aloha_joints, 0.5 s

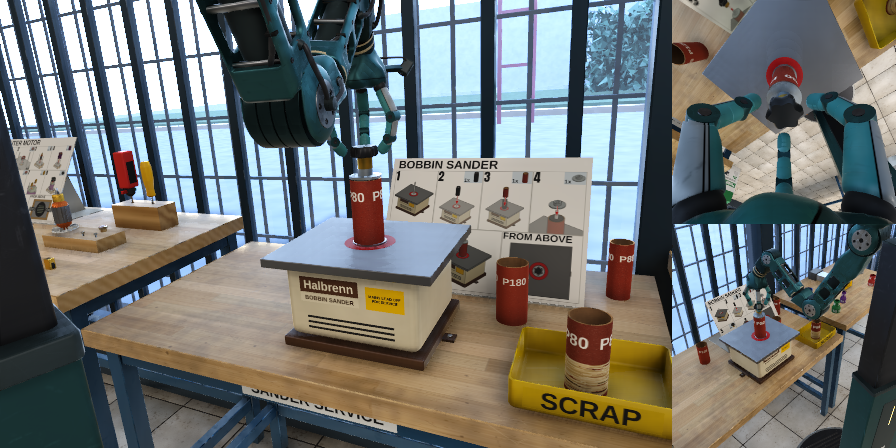R joints -25 23 108 9 -92 169, 485 212 1064, 1 0 -100, -77 -64 -1, 61, tips 0 -39 152, 33 19 153, -33 19 153. Torso joints 812. Base. Camera -119 -387 1168, 64 72 -27, 73 -68 -8
[-0.444, 0.408, 1.890, 0.161, -1.606, 2.952, 0.41, 0.000, -0.039, 0.152, 0.033, 0.019, 0.153, -0.033, 0.019, 0.153, 0.812, 0.000, 0.000, 0.000]

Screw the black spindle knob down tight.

[-0.408, 0.361, 2.120, 0.297, -1.571, 2.797, 0.67, 0.000, -0.057, 0.152, 0.050, 0.028, 0.153, -0.049, 0.029, 0.153, 0.812, 0.000, 0.000, 0.001]
